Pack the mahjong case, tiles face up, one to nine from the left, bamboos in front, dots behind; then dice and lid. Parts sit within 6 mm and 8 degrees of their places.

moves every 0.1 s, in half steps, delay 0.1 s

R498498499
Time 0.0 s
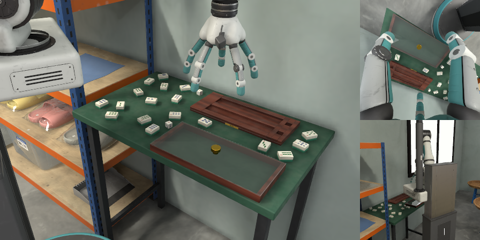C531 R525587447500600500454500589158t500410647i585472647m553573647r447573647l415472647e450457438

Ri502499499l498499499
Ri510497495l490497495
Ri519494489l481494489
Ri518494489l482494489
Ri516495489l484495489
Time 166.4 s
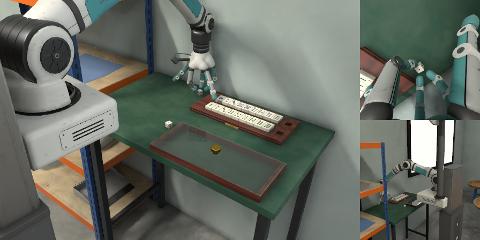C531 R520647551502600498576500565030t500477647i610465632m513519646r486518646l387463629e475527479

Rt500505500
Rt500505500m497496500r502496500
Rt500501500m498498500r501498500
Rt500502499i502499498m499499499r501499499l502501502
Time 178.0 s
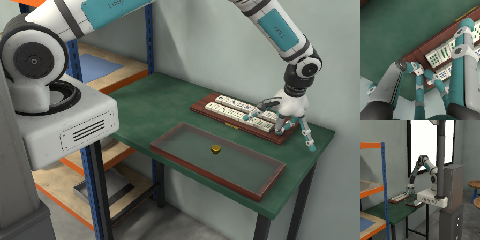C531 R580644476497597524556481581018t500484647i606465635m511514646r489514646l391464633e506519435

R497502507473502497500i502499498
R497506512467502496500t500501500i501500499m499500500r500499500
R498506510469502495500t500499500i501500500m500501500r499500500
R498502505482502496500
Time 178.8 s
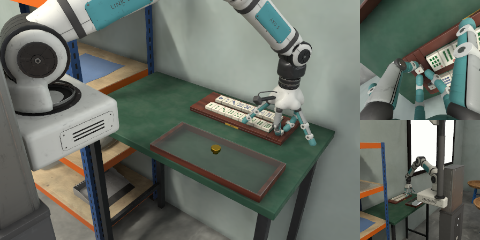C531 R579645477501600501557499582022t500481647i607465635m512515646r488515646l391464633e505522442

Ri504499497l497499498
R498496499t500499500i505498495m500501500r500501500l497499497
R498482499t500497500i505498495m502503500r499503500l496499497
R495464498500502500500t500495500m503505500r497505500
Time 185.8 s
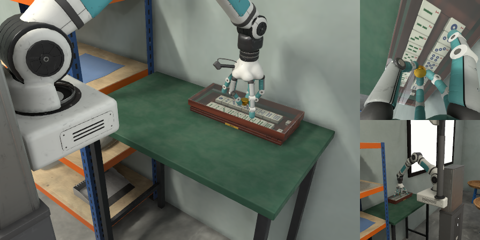C531 R555636505503600503592496538023t500481646i589471645m512516646r489516646l411471645e490510454

R498506499
R497502501
R499498502
R499500502499500497500
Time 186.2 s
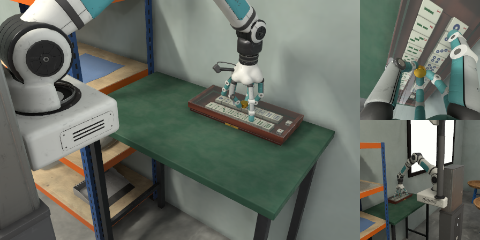C531 R555638506503600504592496538023t500481646i589471645m512516646r489516646l411471645e490511454

R501500503
R501500503498500499500
R504500502497500503500
R502504501494500504500
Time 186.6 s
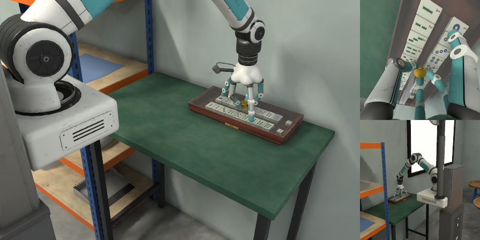C531 R555639506504600503592495538023t500481646i589471645m512516646r489516646l411471645e490512455

R500508500494500504500
R500508500497500503500
hold
hold
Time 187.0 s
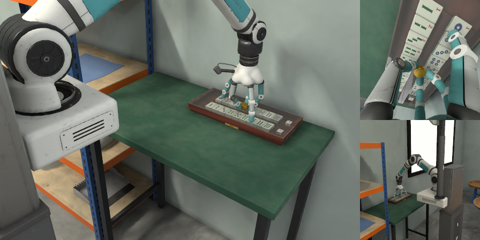C531 R556641507501600499592499539023t500481646i589471645m512516646r489516646l411471645e492515457

hold
R499500497t500507497m496495497r504495497
Rt500502499m499498499r501498499
R499498497t500499500m500501500r500501500
Rm500501500
Rt500499500m500501500r499501500
Rm501501500
Rt500497500m502502500r498502500
Rt500493500i508497496m504505500r496505500l492498496
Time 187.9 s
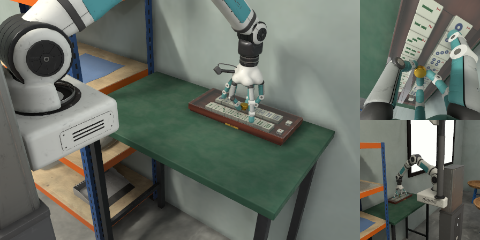C531 R556641507501600499592499539027t500479647i589471645m513518647r488517647l411471645e492515457

Rt500491500i515495491m505507500r495507500l485495491
Ri518494489l485495491
Rr497504500l487496491
Ri509497493l490497492
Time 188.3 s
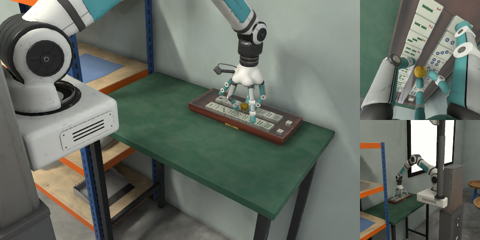C531 R556641507501600499592499539043t500470647i605466636m518524647r483524647l396466637e492515457

Ri506498495
Rl496499496
Rl498499498
hold
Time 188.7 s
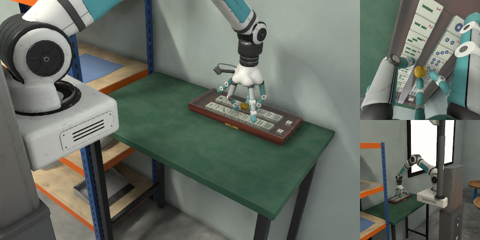C531 R556641507501600499592499539046t500469647i612464630m518525647r482525647l389464631e492515457

R499496497t500498500i501500499m501501500r499501500
R499482497t500497500m502503500r498502500
R499460497
R498426495
R492400488i502499498
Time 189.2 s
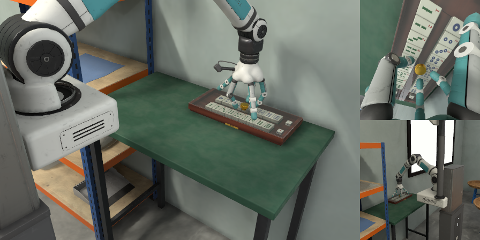C531 R555637507501600499592499539050t500467647i611464631m520527647r480527647l387463629e491513456

R476394470
R461406450
R445440430
R439474421
